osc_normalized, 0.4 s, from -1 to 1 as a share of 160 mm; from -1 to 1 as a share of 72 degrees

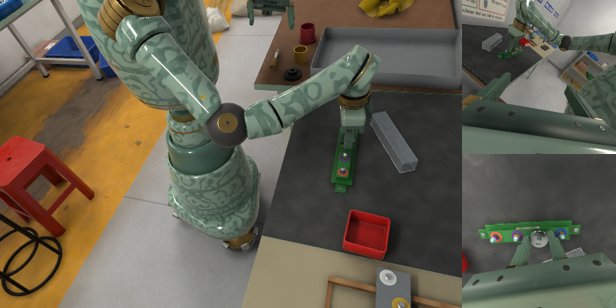R 519 -289 45, -1 0 -100, 4 100 0, 35. L 334 48 199, 7 -96 -28, -94 -15 31, 110. Base. Camera 398 -884 682, -20 64 -74, 98 10 -18

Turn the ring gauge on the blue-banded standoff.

[0.000, 0.000, -0.003, 0.005, 0.001, 0.630, 0.55, 0.000, 0.000, 0.000, 0.000, 0.000, 0.000, -1.00, 0.000, 0.000, 0.000]
